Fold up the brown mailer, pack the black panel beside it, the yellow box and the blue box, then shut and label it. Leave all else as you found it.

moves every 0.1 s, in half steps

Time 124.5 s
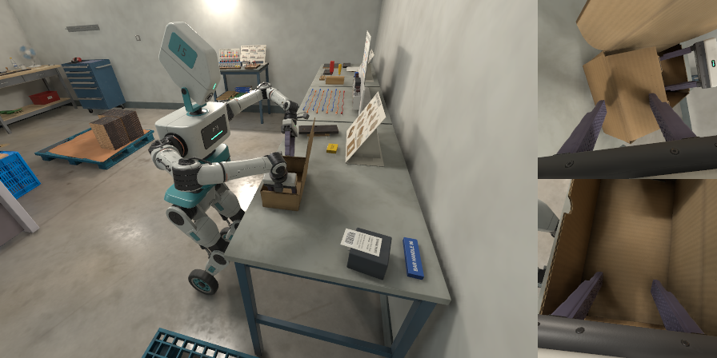C535 R505677463510591540597500476084e431604402 L513656513494572431471433432074e486603627

L501506483528504480500
L505508489530506480500e519446452
L508510492530508480500
L509510495531510483500
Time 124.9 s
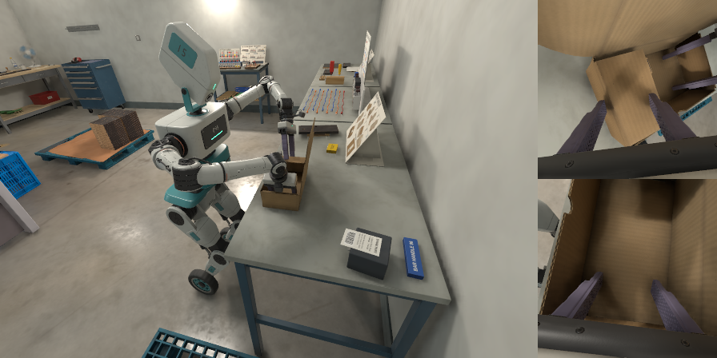C535 R505677463510591541597500476084e431604402 L514657511504586449458455421074e490592617

L508512497532512486500
L506510496532510486500
L508510497531510485500
L508510497531510485500
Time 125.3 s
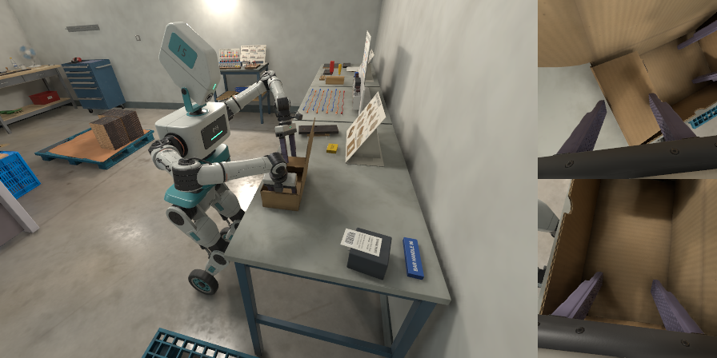C535 R505677463510591541597500476084e431604402 L515659511511595470448480417074e493583603

L507510499533510484500
L507510499533510484500
L506508501531510485500
L508506501531510485500
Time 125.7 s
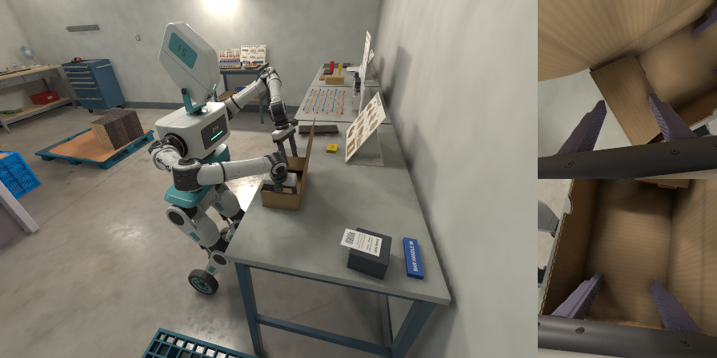C535 R505677463510591541597500476084e431604402 L515660511522597493441507420074e494577588

L507506503531512485500e490472432
L507504503531512485500
L509500504529514484500
L510498502527518483500
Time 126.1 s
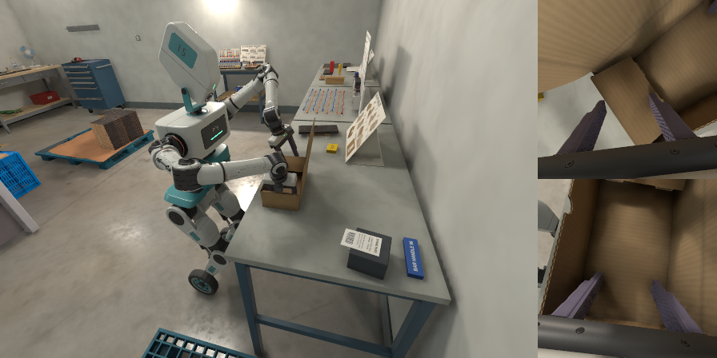C535 R505677463510591541597500476084e431604402 L516660512534593512436532430074e492571574

L510498502524522484500
L510498502524524484500
L510502502521526487500
L513506501518528488500
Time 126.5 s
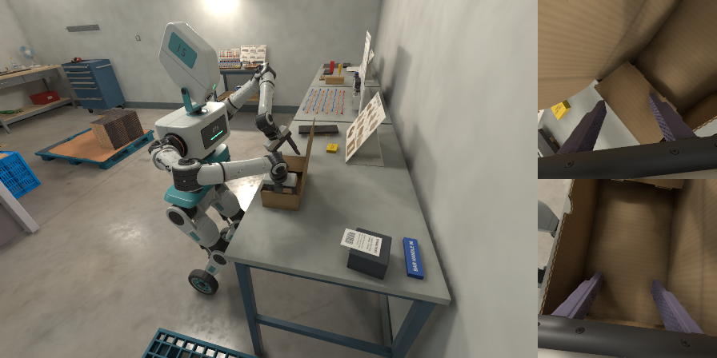C535 R505677463510591541597500476084e431604402 L518659512548586519430550450074e489569566

L514510502517532490500
L515510505515532491500
L518512508501528494500
L519512511486526496500
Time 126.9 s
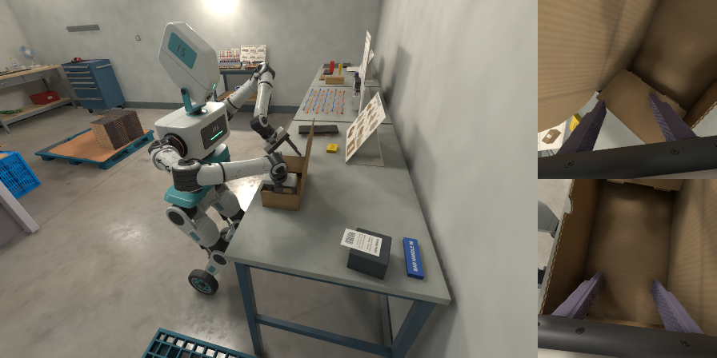C535 R505677463510591541597500476084e431604402 L519659510557582511424557469074e489568569

L516508509479526498500
L509504504477526499500
L507504503476524500500
L507504505478524499500e499520589
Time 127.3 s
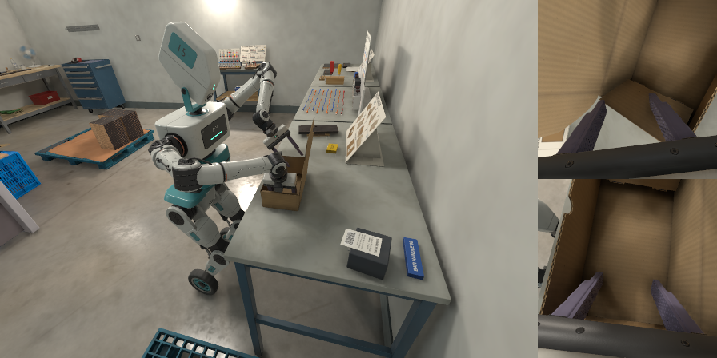C535 R505677463510591541597500476084e431604402 L521659512557580485419553474074e490571588

L504504506492518499500e495508548
L505506509511510496500
L506510511527504494500
L509512515535500494500
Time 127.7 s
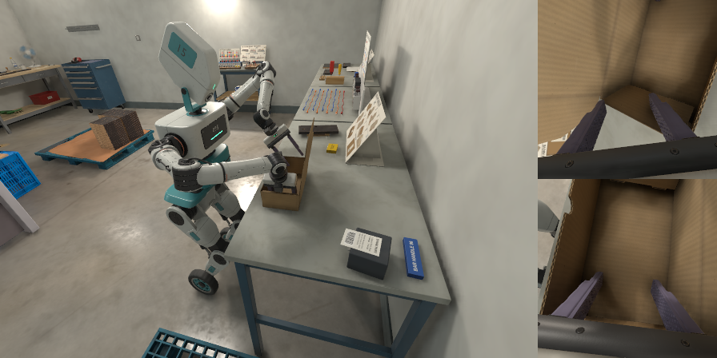C535 R505677463510591541597500476084e431604402 L521659512558579481419556484074e490570590

L508512517539498491500
L507512518542498490500
L508512517543498490500
R505502498500500500500 L503502497492500503500
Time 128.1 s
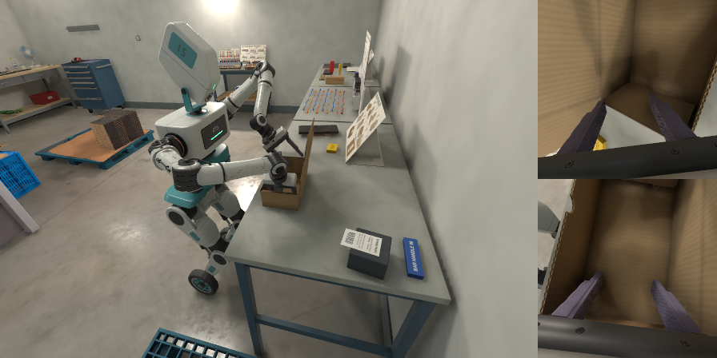C535 R504677463510590541597500476084e431604402 L521660512564577502423564500074e488567573

R505502498
hold
hold
R498504495 L499502497
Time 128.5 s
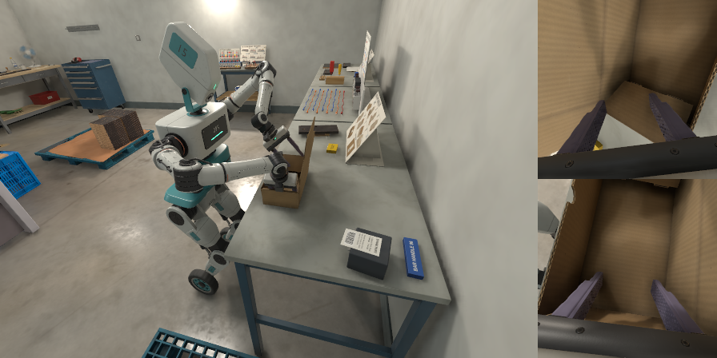C535 R505677463510590542597500476084e432605403 L521660512561579494421561493074e489568580

hold
R500504500 L501502503
hold
R499502502 L500502500
R497500507497502501500 L501506498510500498500
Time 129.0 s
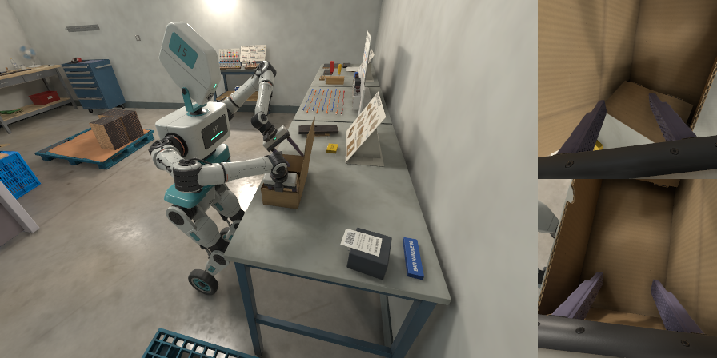C535 R505677463510591541597500476084e431604402 L521660512561579494421561493074e489568580

R495500515495504502500 L499508497518502495500
R495506515496502500500 L500508496519502495500
R496516509496502500500 L500508496519502495500
R496526505 L500508496519502495500
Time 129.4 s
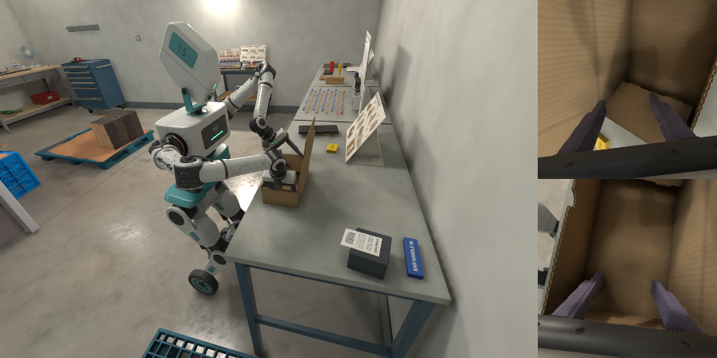C535 R504677465511592538597499474083e433603404 L521661511564577504423564503074e489568570

R497536503 L501508498518502495500e490498457
R496536505 L504504506510500498500e492496479
L507502514
L509502519
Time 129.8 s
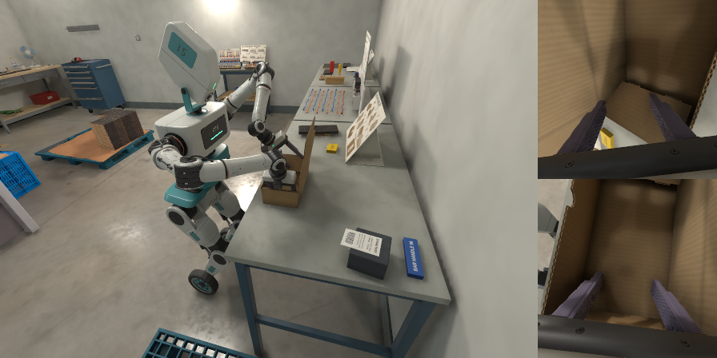C535 R504677465510592538596500474083e433603404 L521662512566575510425565509074e487567565

L507500518
L508498517
L507502518
L509504519
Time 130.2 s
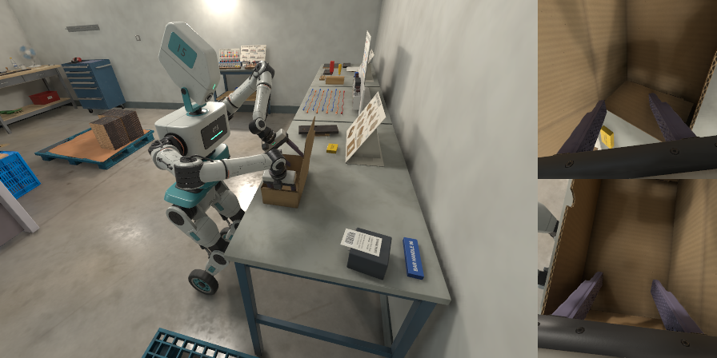C535 R504677466511592538596500474083e433603404 L522661515566575509425565508074e488566569

L509504519
hold
hold
R495538496
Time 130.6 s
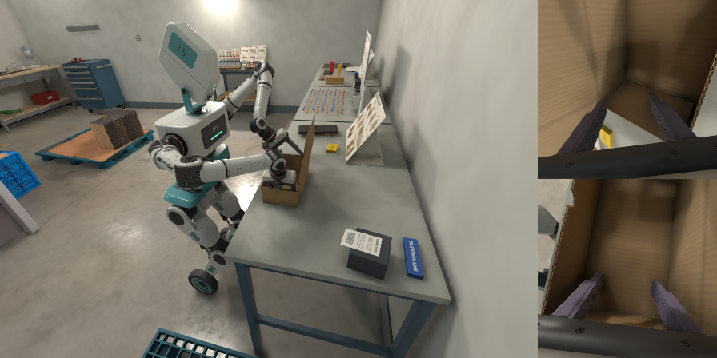C535 R504677466511592539596500474084e433603404 L522661516565575509424565507074e488566571

hold
hold
hold
hold
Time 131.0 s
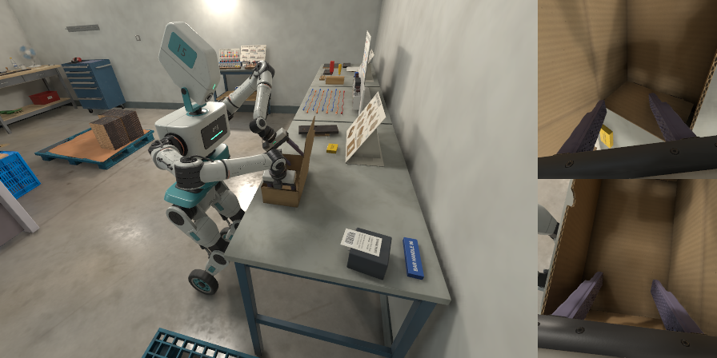C535 R504677466511592539596500474084e433603404 L522661517565575509424565507074e488566571

hold
hold
L506504507
hold
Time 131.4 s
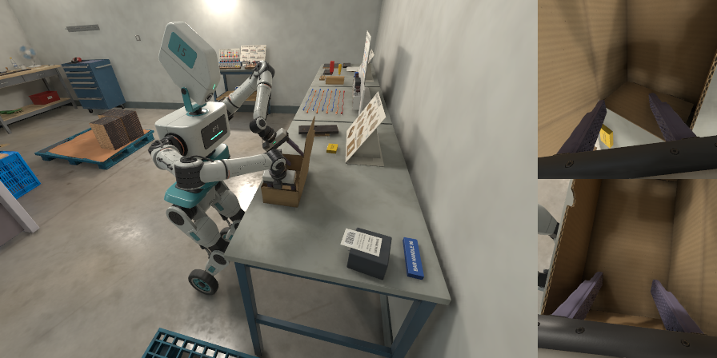C535 R504677466511592539596500474084e433603404 L522661517565575509424565508074e488566571

L507504509
R495540491 L509504515
R494540489 L508504521
L510504526505500498500
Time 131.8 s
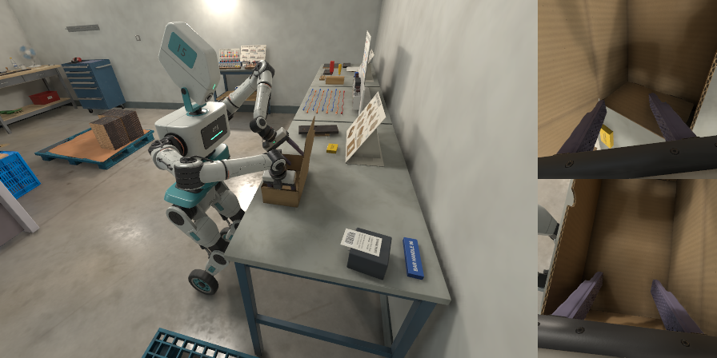C535 R504677466511591539596500474084e433603404 L523660517565575508424565507074e488566572

L512506527507500499500
R494542489
L511508524
hold
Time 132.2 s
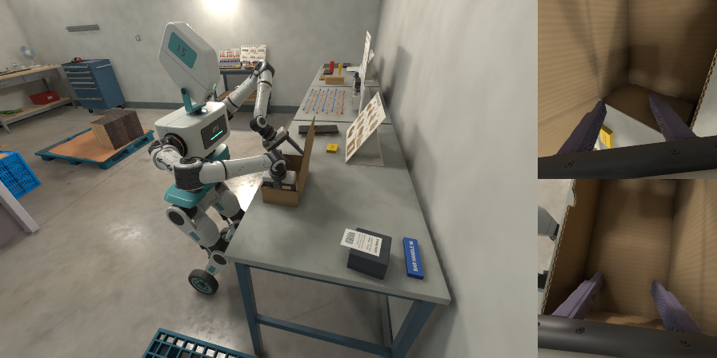C535 R504677467511591540596500474084e433604404 L523660518565575506424565507074e488566574

hold
hold
hold
hold
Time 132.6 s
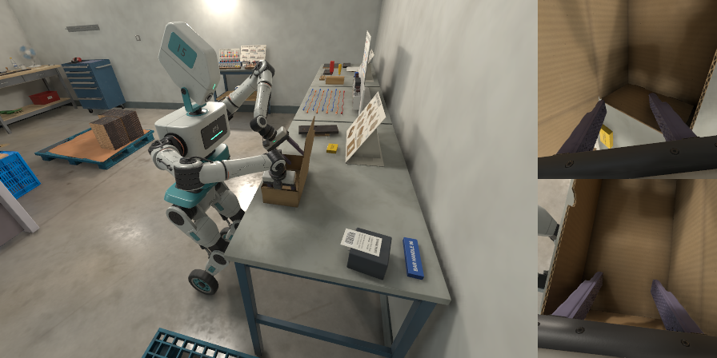C535 R504677467511591540596500474084e433604404 L523660518565575507424565507074e488566575

hold
hold
hold
hold
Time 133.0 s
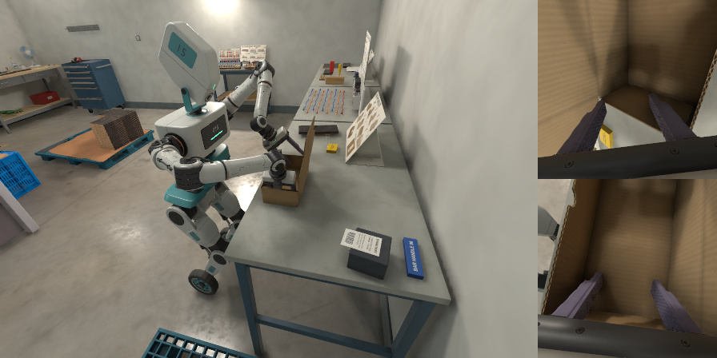C535 R504677467511591540596500474084e433604404 L523660518565575507424565507074e488566575

hold
hold
hold
hold
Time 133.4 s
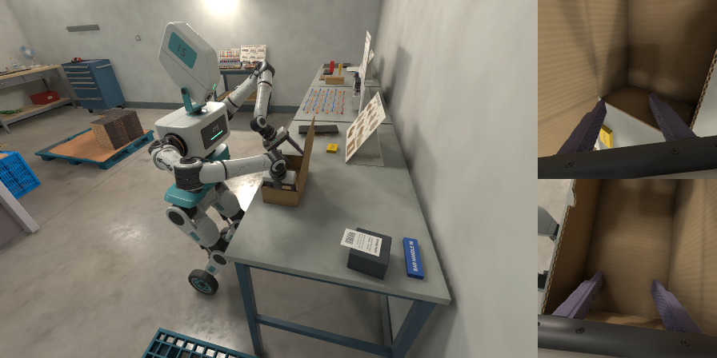C535 R504677467511591540596500474084e433604404 L523660519565575507424565507074e488566575

hold
hold
hold
hold
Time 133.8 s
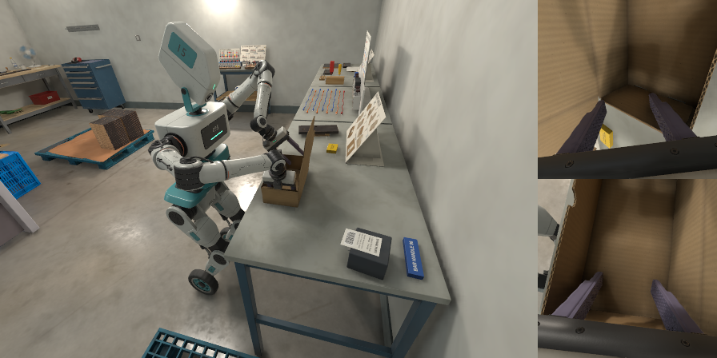C535 R504677467511591540596500474084e433604403 L523661519565575507424565507074e488566575

L506514516
L506524516
L506532516
L506532516
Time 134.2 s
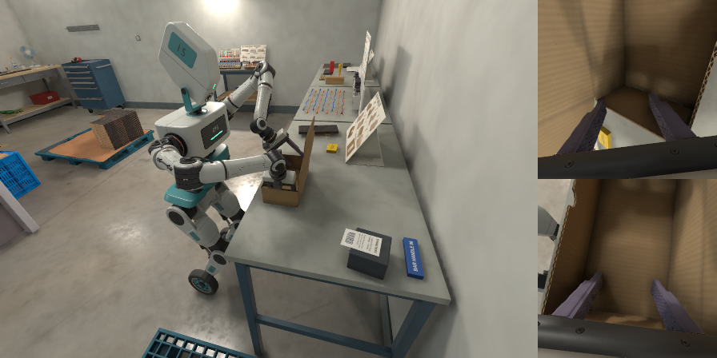C535 R504677467511591540596500474084e433604404 L523663519566575507425565507074e489568573

L504534515
L504544517
L502550516
L502554516
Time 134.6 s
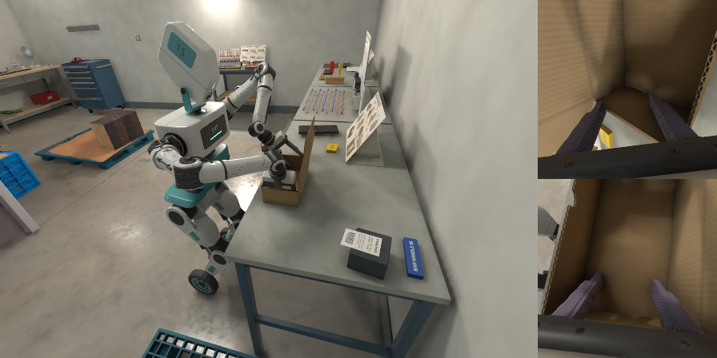C535 R504677467511591540596500474083e433604404 L523664518570571508429570508076e489569570

L499552517e519528502
hold
L499550517
hold
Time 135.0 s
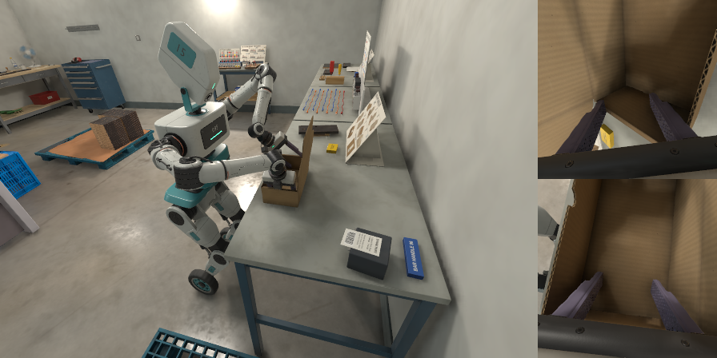C535 R504677467511591540596500473083e433604404 L523665518571570508429570508076e490570569

hold
R493514491493498501506 L500522511506500516506
R494484489 L500492504
R492446483e483466495 L496456500502500512500
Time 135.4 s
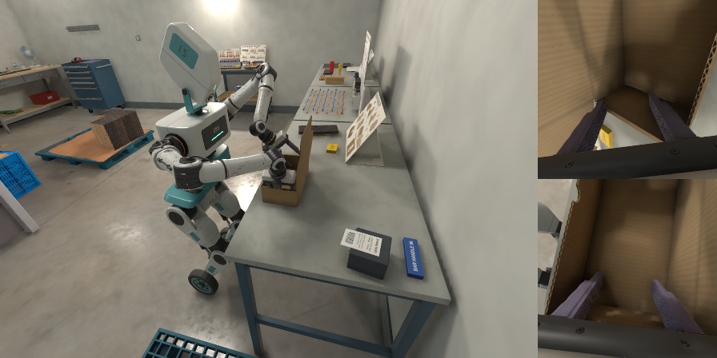C535 R503675465510592538597500474084e432603403 L523663519567574509426566509080e489569571

R492410479498500499500e476454494 L487424494495500507500
R484402471 L481412505493500506500
R481406463 L486418522491498505500
R466416457 L504450552486484507500e479488583
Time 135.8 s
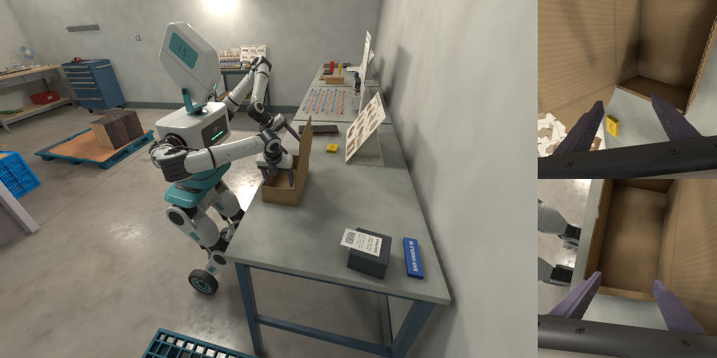C535 R499653458510592537597500474089e426594401 L520644522564577505423564503082e483562585

R450430450 L520484579482468512500e490510587
R435450444 L532500592483462514500e494526593
R425466441 L538504599483464514500e498546600
R426472444 L538506604484464513500e499562602
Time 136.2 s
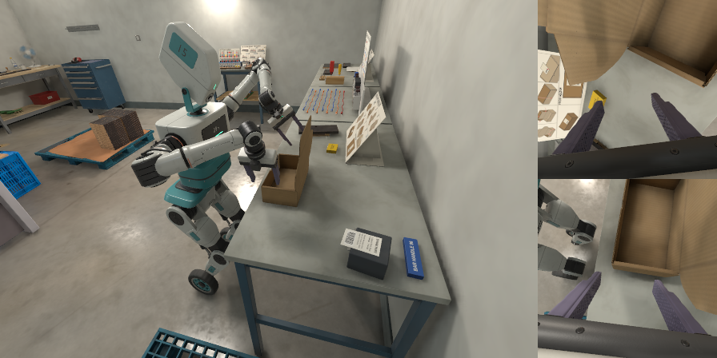C535 R484642445511592537596499474089e410592394 L527644543553584510420553472082e482568606

R436476452 L539506606484464513500e495572596
R462488473 L538506604485464513500e489572585
L538504604485464513500
L538506604484466511500e479566563
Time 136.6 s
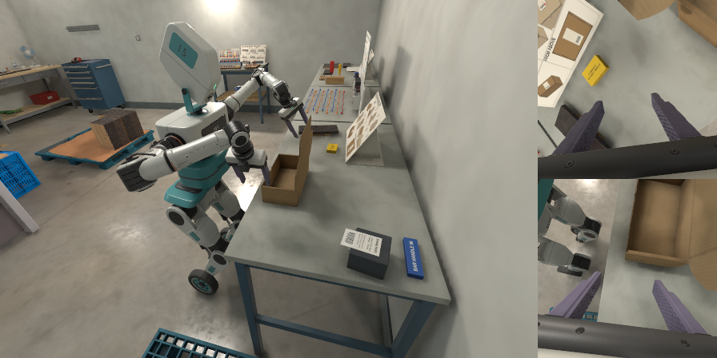C535 R478639440510592537597500474089e401593391 L536645567540591511426539445082e479584626

L539504602483466508500
R500502500 L539504602482464505500
L539504600482464501500
L542504599482464497500
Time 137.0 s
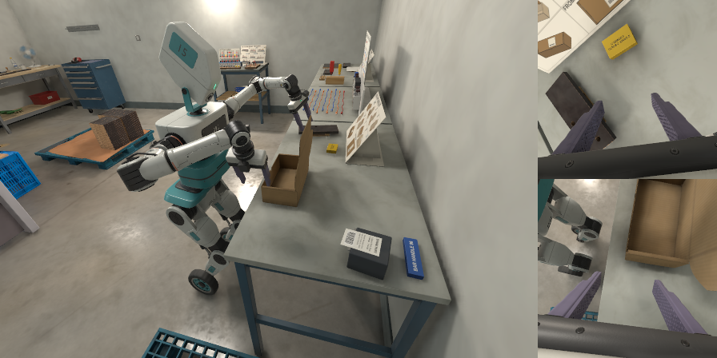C535 R478639440510592537597500474089e401593391 L544646589535593507443527422082e472597638

L544504600480464496500
L544504600480466496500
L542506599480466496500
L541506601479464498500
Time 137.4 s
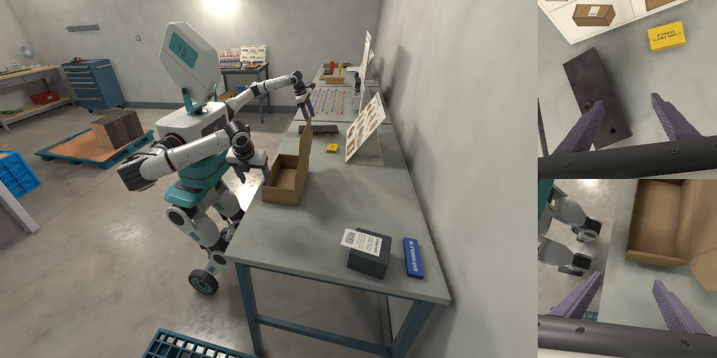C535 R478639440510592537597500474089e401593391 L554647612535593501467513406082e467606644

L542504599481464498500
L540504594482466497500
L536502583485472495500
L523500552493484497500
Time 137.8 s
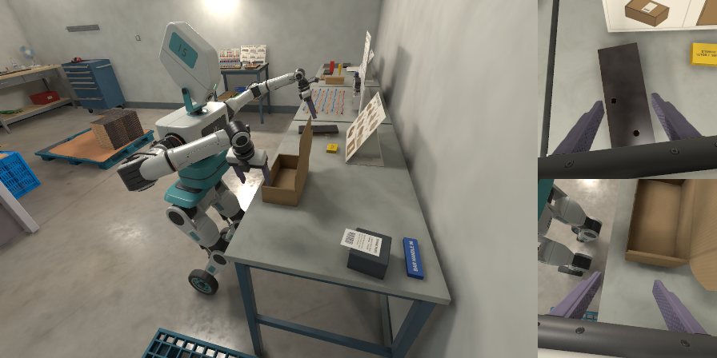C535 R478639440510592537597500474089e401593391 L562648632537593496490500400082e466608644

L509500515498494499500
hold
hold
hold
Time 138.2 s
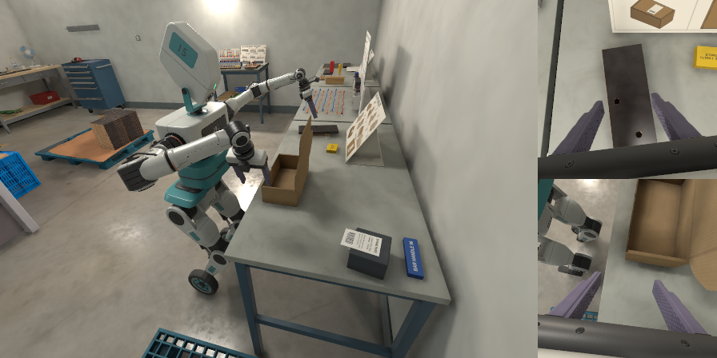C535 R478640440510592537597500474089e401593391 L562647632537593497491500400082e466607644

hold
R498500499
R496498500 L498500499
R496498500
L498498499
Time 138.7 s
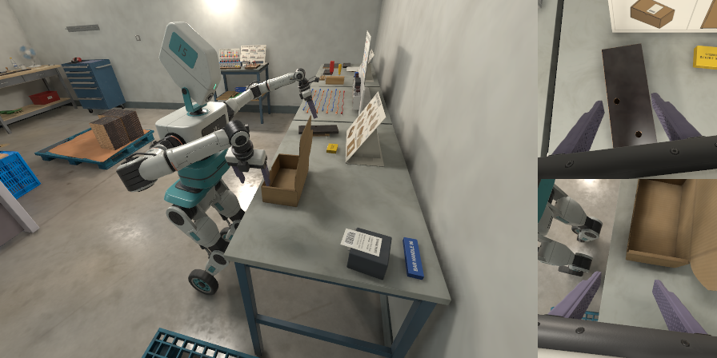C535 R477639440510592537597500474089e401593391 L562647632537593497491500400082e466608644

hold
hold
L509538500500500500540
L518574499500500500540
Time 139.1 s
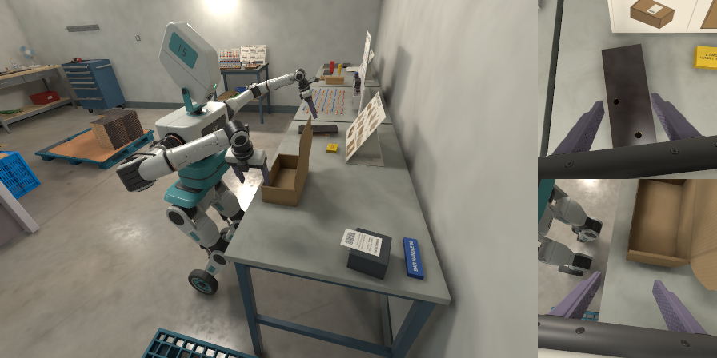C535 R477639440510592537597500474089e401593391 L563650632537593497491500400082e466608644

L520582498500500500540
L521570496501500498533
L516554498
L509540500
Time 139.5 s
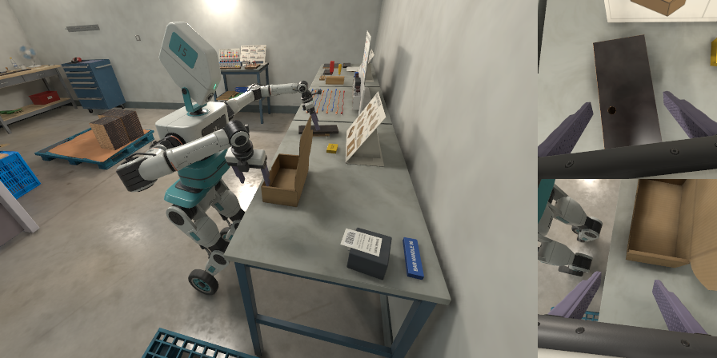C535 R477639440510592537597500474089e401593391 L567666631537593497491501400122e468610644

L504532500
L502528501
L500518500
hold
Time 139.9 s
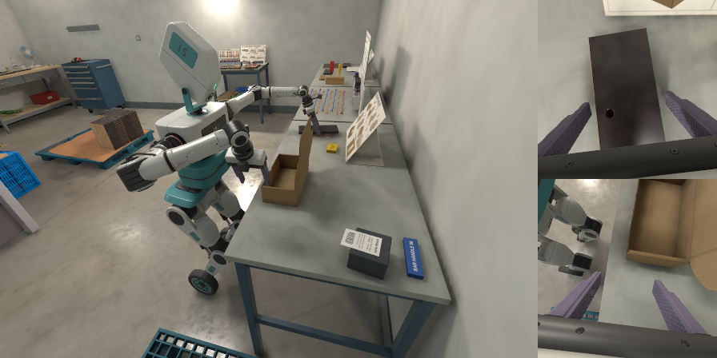C535 R477639440510592537597500474089e401593391 L568672631538593497491500400128e468611644

hold
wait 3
L499500502
hold
hold
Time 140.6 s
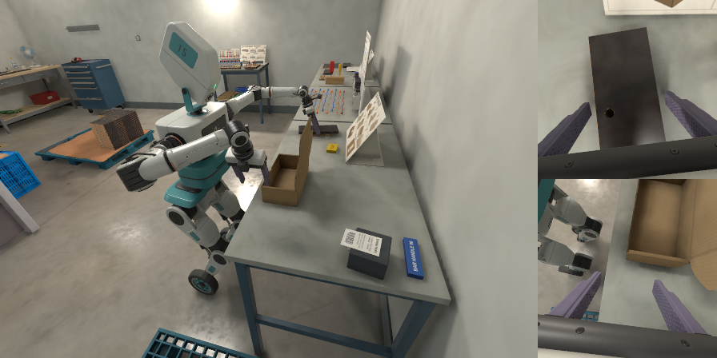C535 R477639440510592537597500474089e401593391 L567672631538593497491500400128e468611644

hold
L500500500500500500460
L500500500500500500460
L500500500500500500460
hold
L500500500500500500460
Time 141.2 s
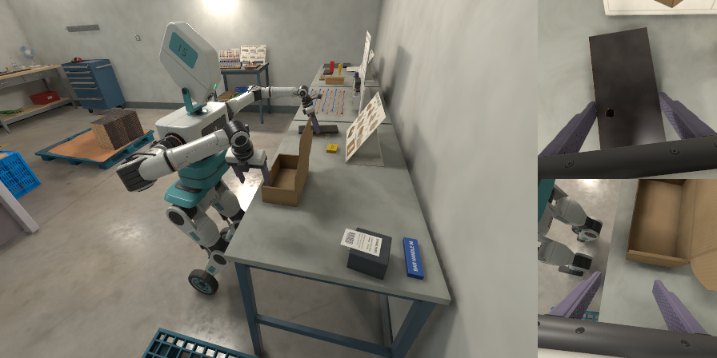C535 R477639440510592537597500474089e401593391 L567672631538593497491500400104e468611644

L500500500500500500490
L500500500500500500490
L500500500500500500490
L500488500
L502466501499500502500
L496440500
L480420500
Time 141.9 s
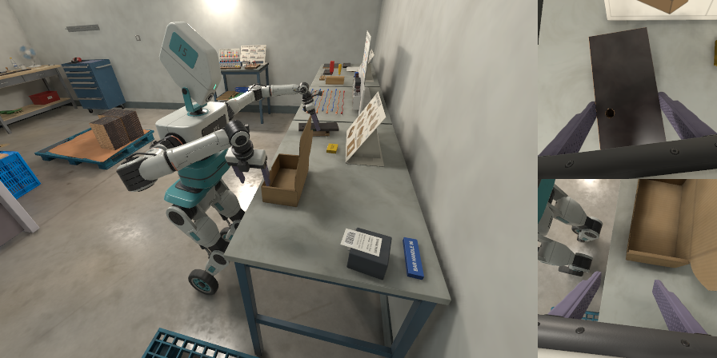C535 R477639440510592537597500474089e401593391 L567665631537593497491500400104e468610643

L464416493
L447422477498500499500
L435440459498510499500
L431464442500530500500
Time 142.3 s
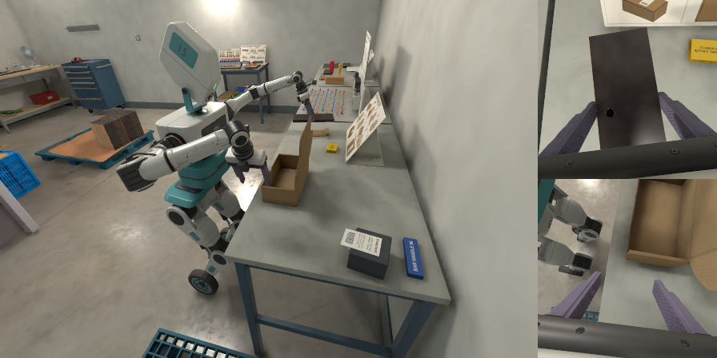C535 R477639440510592537597500474089e401593391 L556649627537593495488500401104e462612647

L429484428499540502500
L426492420499538502500
L423492416500534500500
L421492416497534501500
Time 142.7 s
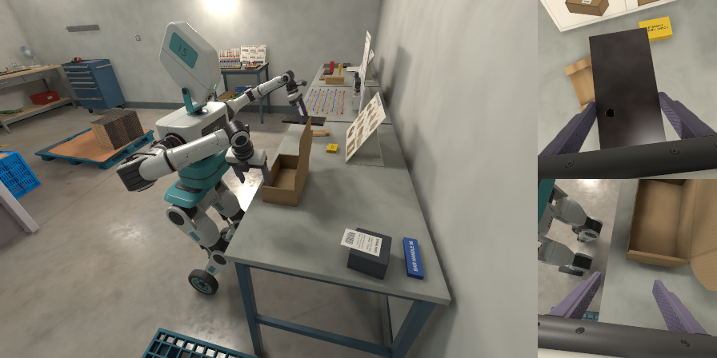C535 R477639440510592537597500474089e401593391 L540647610535593486461501408104e456617649

Re500500500 L420492417497536501500e488520503
L423494416499536502500e492516503
L426494414499536502500e500504500
L428496410499536502500
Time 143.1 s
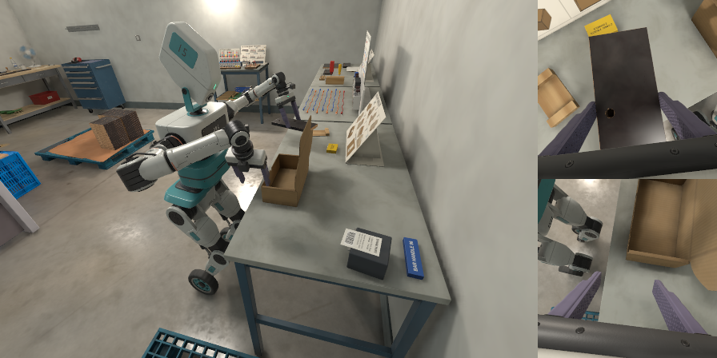C535 R477639440510592537597500474089e401593391 L523645592530593477438500421104e454620650

L432494405497536501500
L437496403499538502500
L448498399500538500500
L457500394497538501500
